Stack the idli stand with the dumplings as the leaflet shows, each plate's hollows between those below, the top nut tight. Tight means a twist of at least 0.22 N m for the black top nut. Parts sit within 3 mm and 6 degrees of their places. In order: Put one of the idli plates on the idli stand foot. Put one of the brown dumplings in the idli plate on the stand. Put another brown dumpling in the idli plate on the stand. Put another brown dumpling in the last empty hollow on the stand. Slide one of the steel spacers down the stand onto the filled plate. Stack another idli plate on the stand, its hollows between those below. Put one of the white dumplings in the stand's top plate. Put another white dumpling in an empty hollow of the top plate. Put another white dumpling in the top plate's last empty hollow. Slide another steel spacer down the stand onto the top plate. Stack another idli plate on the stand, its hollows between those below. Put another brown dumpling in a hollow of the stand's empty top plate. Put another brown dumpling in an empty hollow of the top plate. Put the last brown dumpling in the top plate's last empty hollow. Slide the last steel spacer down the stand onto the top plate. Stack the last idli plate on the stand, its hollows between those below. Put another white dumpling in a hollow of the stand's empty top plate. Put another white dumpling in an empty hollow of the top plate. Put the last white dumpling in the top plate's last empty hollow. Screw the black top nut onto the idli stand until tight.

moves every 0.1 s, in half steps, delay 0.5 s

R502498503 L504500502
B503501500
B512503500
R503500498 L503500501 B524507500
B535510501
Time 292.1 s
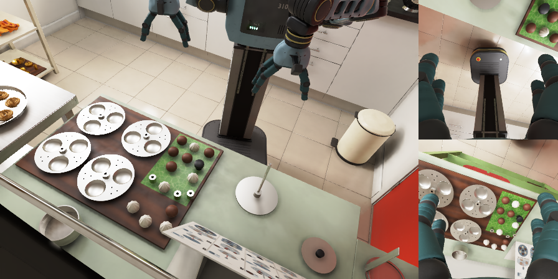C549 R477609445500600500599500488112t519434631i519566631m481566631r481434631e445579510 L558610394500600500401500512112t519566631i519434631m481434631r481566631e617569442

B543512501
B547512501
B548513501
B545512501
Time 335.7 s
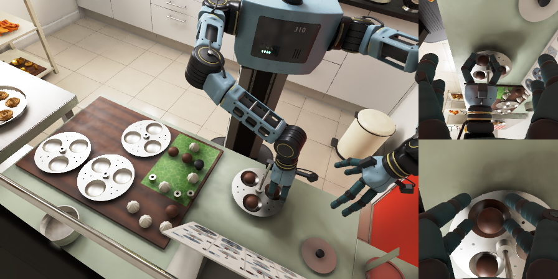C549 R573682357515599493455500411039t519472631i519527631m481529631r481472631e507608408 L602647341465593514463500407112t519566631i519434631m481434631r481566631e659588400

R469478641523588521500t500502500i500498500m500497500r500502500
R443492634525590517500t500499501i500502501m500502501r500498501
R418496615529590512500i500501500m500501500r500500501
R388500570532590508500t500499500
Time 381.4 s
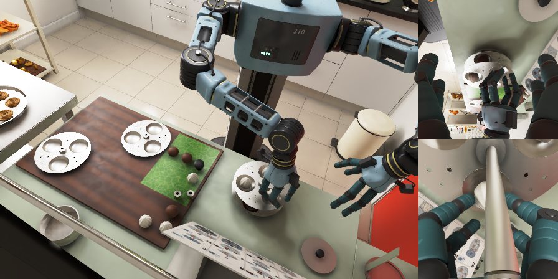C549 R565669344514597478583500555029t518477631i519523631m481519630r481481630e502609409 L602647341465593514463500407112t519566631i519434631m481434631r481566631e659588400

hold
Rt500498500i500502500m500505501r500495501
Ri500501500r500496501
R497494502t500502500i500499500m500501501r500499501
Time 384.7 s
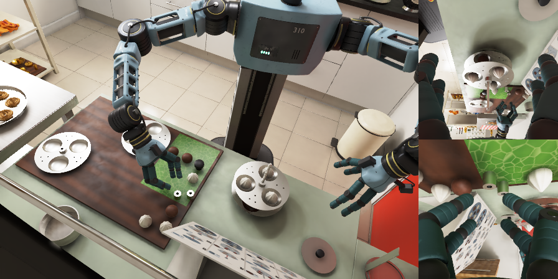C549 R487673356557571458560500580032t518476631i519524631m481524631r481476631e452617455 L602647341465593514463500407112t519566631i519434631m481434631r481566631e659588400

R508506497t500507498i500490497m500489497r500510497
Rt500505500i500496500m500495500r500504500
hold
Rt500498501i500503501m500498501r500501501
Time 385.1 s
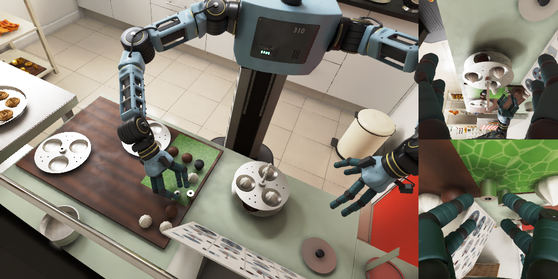C549 R493681353557571458559500581032t518476631i519524631m481524631r481476631e455621449 L602647341465593514463500407112t519566631i519434631m481434631r481566631e659588400

Ri500503501r500503501
Rt500503499i500497499m500497499r500502499
Rt500510497i500487496m500489496r500511496
Rt500516494i500478491m500481491r500518491
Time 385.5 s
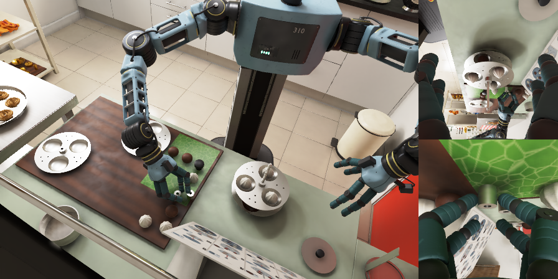C549 R495684351557571458560500580020t518481630i519518630m481516630r481483629e456623448 L602647341465593514463500407112t519566631i519434631m481434631r481566631e659588400

R504498502t500501500i500498500m500499500r500501500
Rt500505498i500489496m500496498r500504499
Rt500511496i500481492m500490495r500510496
Rt500514494i500477490m500485492r500515493
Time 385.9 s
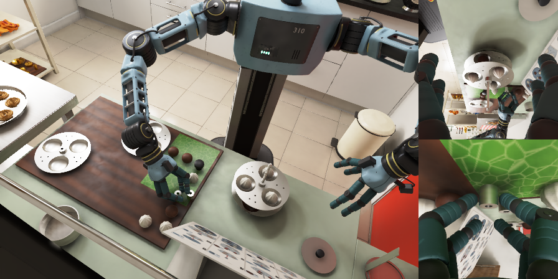C549 R495684351557571458560500580023t518481631i519520631m481515631r481484631e456623448 L602647341465593514463500407112t519566631i519434631m481434631r481566631e659588400

Rt500515494i500477490m500486493r500515493
Rm500486493
hold
R503482501
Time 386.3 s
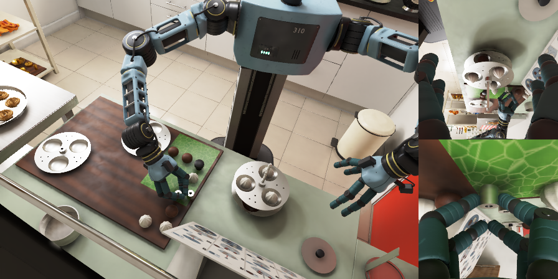C549 R495684351557571458560500580018t518484630i519518631m481507628r481491628e456623448 L602647341465593514463500407112t519566631i519434631m481434631r481566631e659588400

R504454502
R517422503500506500500
R539402505500514500500
R566398509500522500500
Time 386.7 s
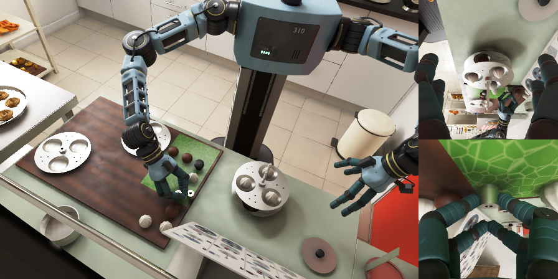C549 R495684351557571458560500580016t518485630i519517630m481505627r481494628e456623448 L602647341465593514463500407112t519566631i519434631m481434631r481566631e659588400

R590406510499524498500e491458501
R608418510499526498500e500466486
R615426510501526497500
R618430511501526497500
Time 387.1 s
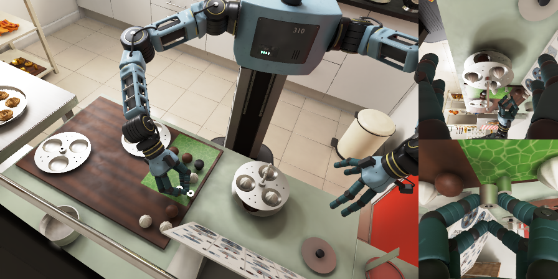C549 R496675351556571457561500579016t518485630i519517630m481505627r481494628e454620449 L602647341465593514463500407112t519566631i519434631m481434631r481566631e659588400

R618432511501526497500
R619432512499526498500
R620432511500526500500
R620436511500526500500
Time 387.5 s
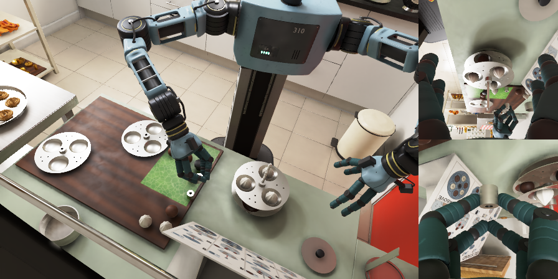C549 R512659353548571448573501569016t518485630i519517630m481505627r481494628e452613450 L602647341465593514463500407112t519566631i519434631m481434631r481566631e659588400

R619444510500526500500e573484408
R608462510499522498500e574484420
R586484510499518498500e563490436
R556500508
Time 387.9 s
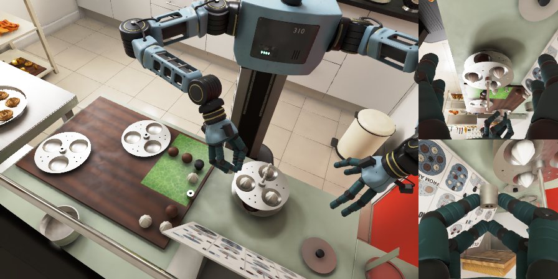C549 R533647354540571441583500556016t518485630i519517630m481505627r481494628e456610442 L602647341465593514463500407112t519566631i519434631m481434631r481566631e658588400

R528504506
hold
R499500503500500500500
hold
